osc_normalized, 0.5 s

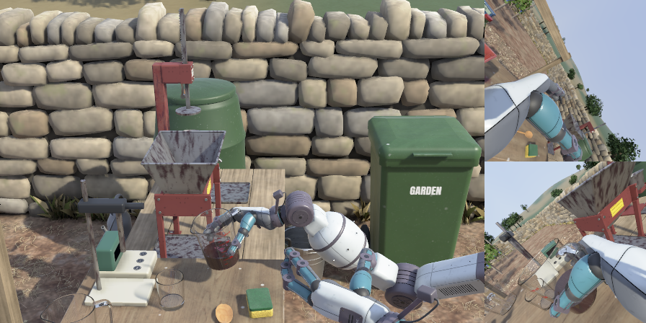R 978 -377 142, 68 57 -45, 64 -77 -1, 103, tips 20 -8 153, 29 116 155, 5 116 155. L 707 158 429, 10 -99 13, -99 -11 -1, 119, tips 21 13 152, 30 -130 154, 6 -130 154. Camera 786 1071 1012, 8 -92 -39, -100 -7 -3

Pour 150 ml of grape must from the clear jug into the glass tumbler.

[0.063, 0.078, 0.079, -0.248, 0.328, 0.078, -0.48, 0.000, 0.000, 0.000, 0.000, 0.000, 0.000, 0.000, 0.000, 0.000, 0.000, -0.001, 0.000, 0.000, 0.000, 0.000, -1.00, 0.000, 0.000, 0.000, 0.000, 0.000, 0.000, 0.000, 0.000, 0.000]
